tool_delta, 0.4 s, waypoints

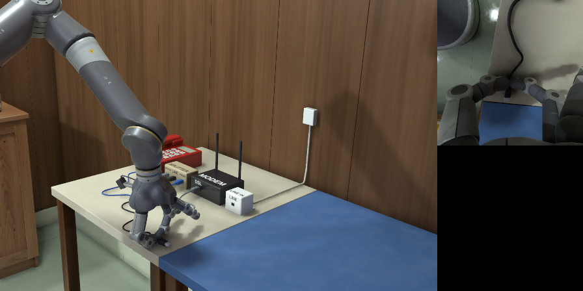R -139 624 1129, 7 99 10, 56 -12 82, 0, tips 0 -13 158, 30 124 158, 0 8 161, -30 125 157. Base. Camera 1409, 1 31 95, 100 -3 0

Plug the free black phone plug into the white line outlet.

R496517472499499498500t500502498i500497502m500494496r500496504 B500500500
